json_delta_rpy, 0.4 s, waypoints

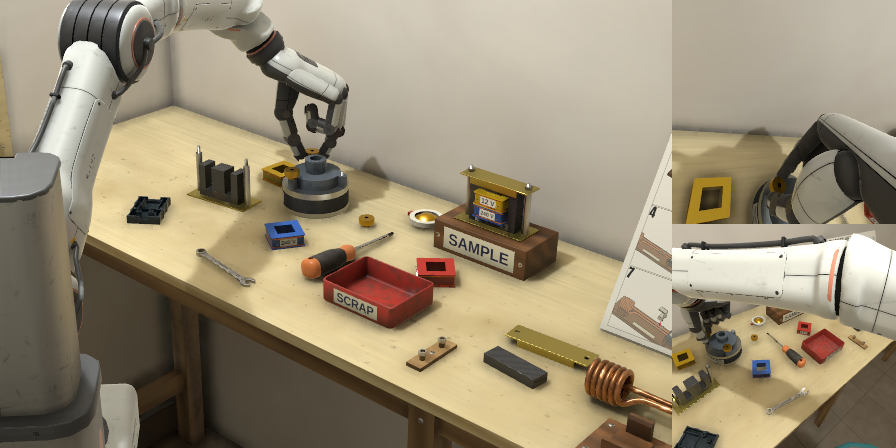R 712 -377 85, -1 0 -100, 10 -100 0, 8, tips 22 44 176, 22 86 178, 9 61 97, -14 57 87, -30 58 78. Base. Camera -1066 -263 799, 90 -8 -43, -8 -100 1

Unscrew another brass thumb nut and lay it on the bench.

{"arm": {"position": {"x": -0.3, "y": 2.2, "z": 0.7}, "rotation": {"roll": -0.3, "pitch": -1.2, "yaw": 33.9}, "grip": 0.00, "thumb": {"thumb_x": -0.4, "thumb_y": 11.1, "thumb_z": -2.8}, "index": {"index_x": 2.1, "index_y": -13.5, "index_z": -4.1}, "middle": {"middle_x": 0.1, "middle_y": 0.3, "middle_z": -6.2}, "ring": {"ring_x": -1.1, "ring_y": 1.6, "ring_z": -6.4}, "little": {"little_x": -0.5, "little_y": 1.5, "little_z": -4.9}}}
